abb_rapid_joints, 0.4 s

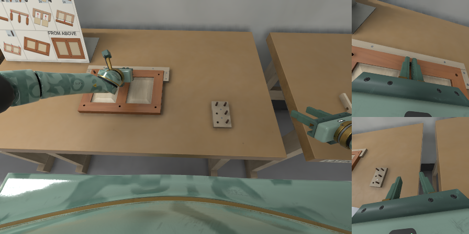R joints -54 66 22 125 -156 19 27, 367 -398 1006, 78 22 -58, 26 -97 -1, 46. L joints 67 33 -108 71 10 -43 -63, 630 242 904, 82 0 -57, 0 -100 0, 7. Torso joints 451. Base. Camera 97 1 1469, 47 1 -88, 2 -100 0
T_ROB_R: MoveAbsJ [-54.2,65.9,22.5,124.6,-155.6,19.5,27.3], vmax, fine, tool0;
T_ROB_R: g_MoveTo 45.7;
T_ROB_L: MoveAbsJ [66.7,32.9,-108.1,71.3,9.5,-43.3,-62.6], vmax, fine, tool0;
T_ROB_L: g_MoveTo 6.6;
Set_torso [450.6];
Set_base [0.0,0.0,0.0];

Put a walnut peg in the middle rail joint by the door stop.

T_ROB_L: MoveAbsJ [66.0,32.4,-107.9,70.3,8.6,-42.9,-62.2], vmax, fine, tool0;
T_ROB_L: g_MoveTo 16.6;
